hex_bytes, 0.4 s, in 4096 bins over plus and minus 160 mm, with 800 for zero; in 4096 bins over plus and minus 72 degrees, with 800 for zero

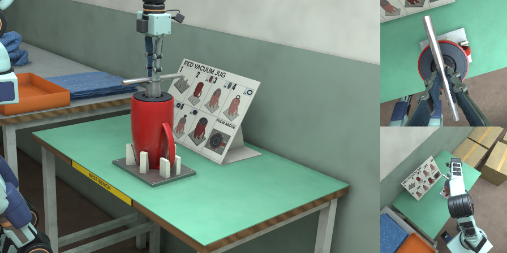R -95 366 1565, 1 100 -1, 61 -1 -79, 16. Base. Camera 1391, 1 32 95, 100 -5 0

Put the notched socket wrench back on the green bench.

7FF8037EB80A7F678EFFF800800800
